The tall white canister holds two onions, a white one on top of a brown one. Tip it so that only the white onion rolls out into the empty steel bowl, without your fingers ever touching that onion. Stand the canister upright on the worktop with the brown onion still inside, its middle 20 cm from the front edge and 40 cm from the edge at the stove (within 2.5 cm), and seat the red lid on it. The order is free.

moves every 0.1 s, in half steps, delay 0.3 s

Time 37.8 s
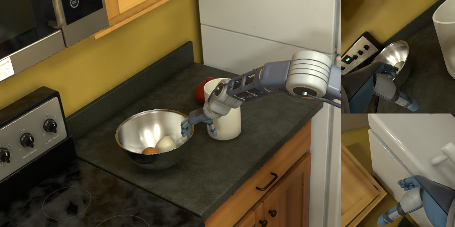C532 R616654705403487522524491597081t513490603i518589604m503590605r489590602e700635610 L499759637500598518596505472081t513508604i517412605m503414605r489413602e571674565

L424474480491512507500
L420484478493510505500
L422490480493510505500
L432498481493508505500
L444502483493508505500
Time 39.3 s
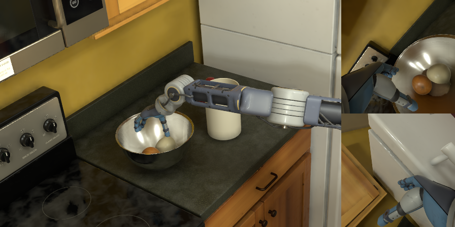C532 R616654705403487522524491597081t513490603i518589604m503590605r489590602e700636610 L463747627492600504588509453081t513508604i517414605m503414605r489413602e559700570

L490562517
L490564513498502502500
L491564509
L493562507
L496554501498502502500
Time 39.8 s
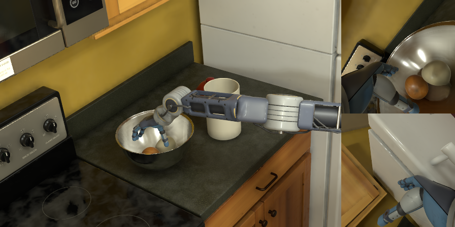C532 R616654705403487522524491597081t513490603i518589604m503590605r489590602e700636610 L459761631492600502587509451081t513513602i517412604m503409605r489408601e557708577

L498542502
L498528500
L500518500
L500508500
hold
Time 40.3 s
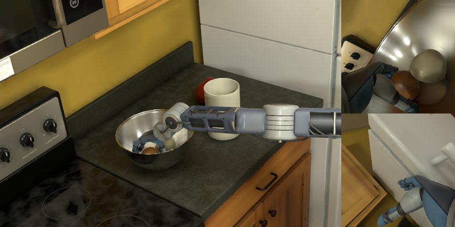C532 R616654705403487522524491597081t513490603i518589604m503590605r489590602e700636610 L457775633491600501586509450081t513513602i517411604m503409605r489408601e556719582

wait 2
Lt500489502i500512501m500512501r500511501
hold
Li500513501m500511501r500511501
Lt500492501i500498500m500506500r500506500
Lt500493501m500505500r500506500
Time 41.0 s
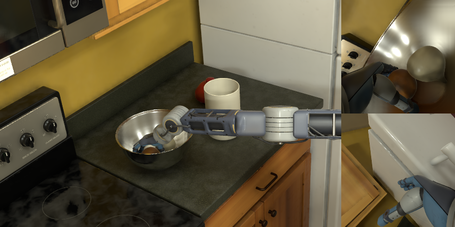C532 R616654705403487522524491597081t513490603i518589604m503590605r489590602e700636610 L457777633491600501586509450081t513511603i517413605m503411605r489410601e556722584

Lm500505500r500505500
Lt500499500i501500500m500500499r500504500
Lt500493500i500505500m500501499
Lt500485500i500508501m500503500
Lt501482500i499509501m500505500
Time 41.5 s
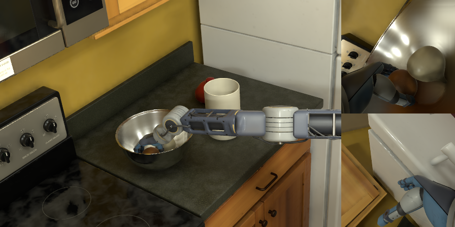C532 R616654705403487522524491597081t513490603i518589604m503590605r489590602e700636610 L457777633491600501586509450066t513499605i517419606m503423606r489423602e556722584

Lm500507500
Lt501483499i500510500m500509499r500502500
hold
Li500509500r500501500
Lt500483499m501507500
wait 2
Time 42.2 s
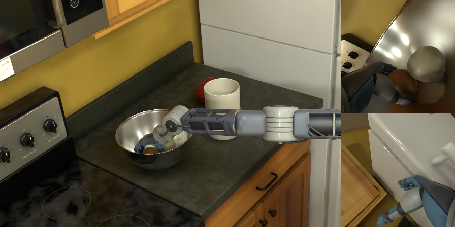C532 R616654705403487522524491597081t513490603i518589604m503590605r489590602e700636610 L457777633491600501586509450061t513496605i518422606m503423605r489427602e556722584

hold
L504480499
L504458499
L506432497e498466484
L510416499
L514400500500502500500
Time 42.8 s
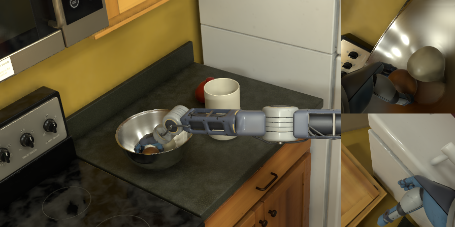C532 R616654705403487522524491597081t513490603i518589604m503590605r489590602e700636610 L457777633491600501586508450061t513496605i518422606m504423605r489427602e556721583

L521394507498502498500
L529394510
L536396515498502500500
L544402518498502500500
L553408525
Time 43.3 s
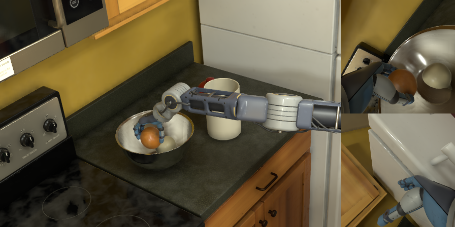C532 R616654705403487522524491597081t513490603i518589604m503590605r489590602e700636610 L460754633491600501586508449061t513496605i518422606m504423605r489427602e557708580

L564416532498502498500e524436487
L572426539e525440491
L577440546498502500500e529440496
L584452551498502500500
L588464554498502498500
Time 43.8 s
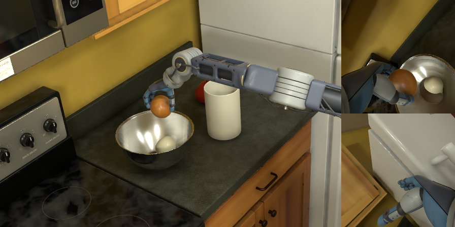C532 R616654705403487522524491597081t513490603i518589604m503590605r489590602e700635610 L472730640492600499585506448061t513496605i518422606m504423605r489427602e563688576

L590478556498502498500
L589490560498504498500
L589500562e526470521
L585510563498502498500e521480527
L583520563e518484535
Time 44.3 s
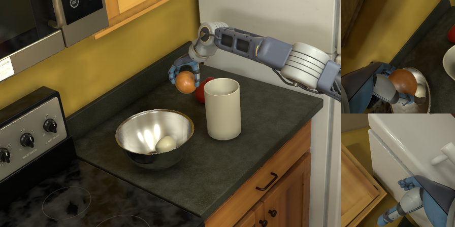C532 R616654705403487522524491597081t513490603i518589604m503590605r489590602e700635610 L492719652493600498585505447061t513496605i518422606m504423605r489427602e571673577

L572524555498502500500e514488534
L558524548498502500500
L542520536
L529516526
L515508512
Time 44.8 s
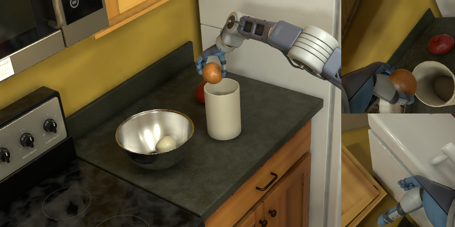C532 R616654705403487522524491597081t513490603i518589604m503590605r489590602e700636610 L516723670494600496583503445061t513496605i518422606m504423605r489427602e577666584

hold
hold
L502510498
L502526498
L502542498
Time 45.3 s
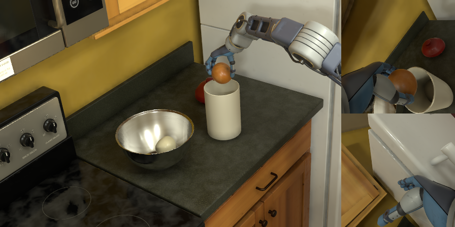C532 R616654705403487522524491597081t513490603i518589604m503590605r489590602e700636610 L522727676494600496583502444061t513496605i518422606m504423605r489427602e578666589

L502552498
L502558500e483524506
L502560500
L504558501t502484500i499509501
L504554501500502500500
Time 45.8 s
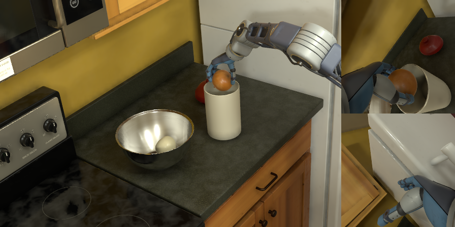C532 R616654705403487522524491597081t513490603i518589604m503590605r489590602e700636610 L522736676494600496583502444061t513496605i518422606m504423605r489427602e577668590

L504546501497502496500
L502540498495500491500
L502534498493498489500t499483499
L502530496491500489500
L502520498493500491500
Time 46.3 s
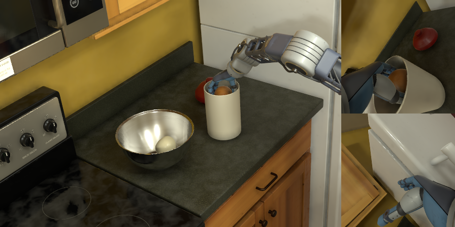C532 R616654705403487522524491597081t513490603i518589604m503590605r489590602e700636609 L522752677496600494583500444061t514496605i518422606m504423605r489427602e573674593

L502512498497500494500
L502504500498500498500
L502500498
hold
hold
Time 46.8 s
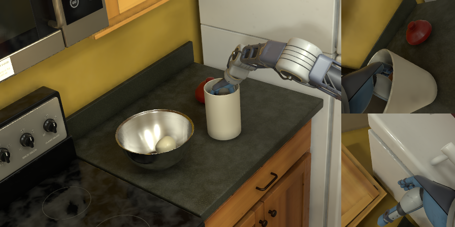C532 R616654705403487522524491597081t513490603i518589604m503590605r489590602e700636609 L523759676504599489583490444061t513496605i518422606m504423605r489427602e570680595

Lt500488500i499507501m500506500
Lt500496500i500502500m500502500
Lt500501500i500499500m500499500r500499500
Lt500503500i500497500m500497500r500496500
Li500497500m500497500
Lt500504500i500499500m500497500r500492500
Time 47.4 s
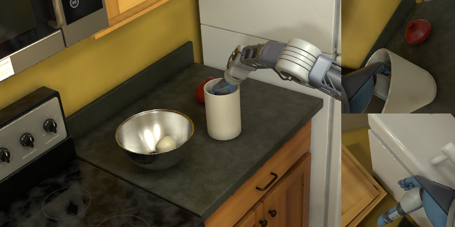C532 R616654705403487522524491597081t513490603i518589604m503590605r489590602e700636609 L523760676505599488582490444062t513496605i518422606m503423605r489427602e570680595

Lt500504500m500498500
hold
Li500499500
hold
Lt499502499
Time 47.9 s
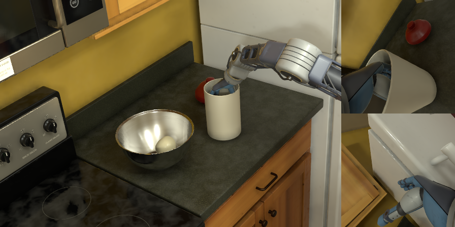C532 R616654705403487522524491597081t513490603i518589604m503590605r489590602e700636610 L523759676505599489582490444069t513501605i518419606m503419605r489420602e570680595

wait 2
Lt500503500
Lt500503500
Lt500496500i500503500m500504500r500505500
L502494498502500502500t500497500
L502488498503500504500t500497500m500505500r500505500
L500478498505500509500t500497500i500502500e505486491
L500466500507500511500i500502500
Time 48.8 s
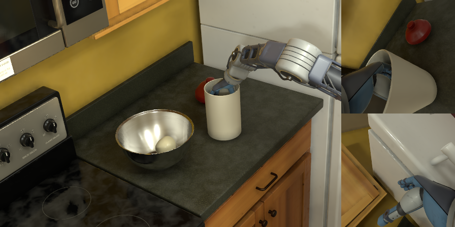C532 R616654705403487522524491597081t513490603i518589604m503590605r489590602e700636610 L523759676505599488582490444072t512503605i518418606m503419606r489418602e570680595

L500450500509500511500i500502500
L502438498507500509500t500498500i499500500m500501500
L500426498503500506500t501486500i500506500m500505499
L500420500502500502500t500497500i500501500m500501500e514476486
L496416514508496499500t501487499i500507500m500504500e509486493
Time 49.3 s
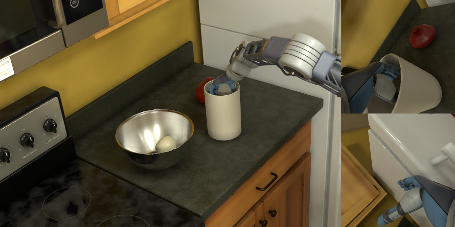C532 R616654705403487522524491597081t513490603i518589604m503590605r489590602e700636610 L522753677497600494583499444061t513497605i518423606m503424606r489424602e573675593

L494420531516490498500t500507499i500498499m500497500e509492507
L494440550525482495500m500498500e505502523
L492464562531478494500e500512534
L491484567533476494500e497520540
L491498569533474494500
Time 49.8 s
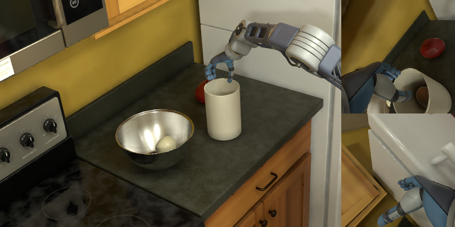C532 R616654705403487522524491597081t513490603i518589604m503590605r489590602e700636610 L521732680495600501585504447047t513487605i518428606m503427605r489424602e577669591

L491512571533474494500
L491522573533476496500
L490536575533478496500
L490548575531478496500
L491562571527480495500e498566564
